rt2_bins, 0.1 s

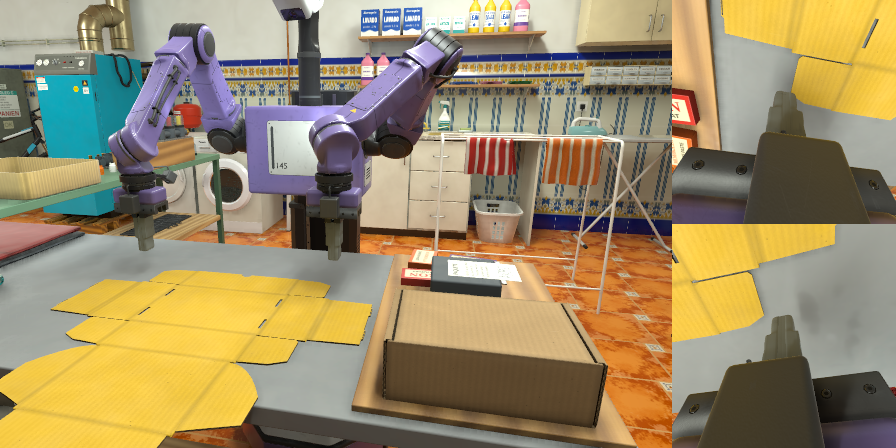R 507 -234 867, -1 0 -100, 1 -100 0, 0. L 518 184 885, -1 0 -100, 1 -100 0, 0. Base. Camera 1299 374 1166, -94 -22 -27, -23 97 0

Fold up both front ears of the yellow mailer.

0 130 129 118 128 128 128 254 129 128 115 128 128 128 255 128 128 128
